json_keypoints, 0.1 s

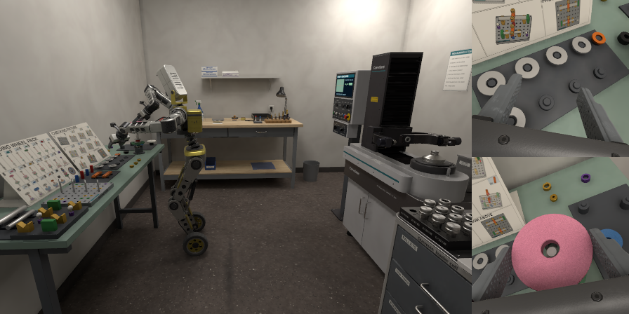R 382 -45 224, 74 -22 -64, -29 -96 -1, 89. L 465 291 114, 52 -56 -64, -73 -68 1, 66. Base. Camera -49 2057 501, -16 -95 -27, -99 17 0
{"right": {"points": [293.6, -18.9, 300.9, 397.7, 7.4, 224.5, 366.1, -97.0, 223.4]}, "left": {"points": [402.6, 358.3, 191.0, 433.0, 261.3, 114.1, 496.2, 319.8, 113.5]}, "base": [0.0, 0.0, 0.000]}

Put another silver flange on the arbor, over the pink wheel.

{"right": {"points": [293.5, -18.8, 300.9, 396.2, 2.6, 224.4, 367.5, -92.3, 223.5]}, "left": {"points": [415.7, 392.6, 151.3, 441.0, 294.7, 73.7, 507.5, 349.4, 74.1]}, "base": [-0.1, 0.2, 0.000]}
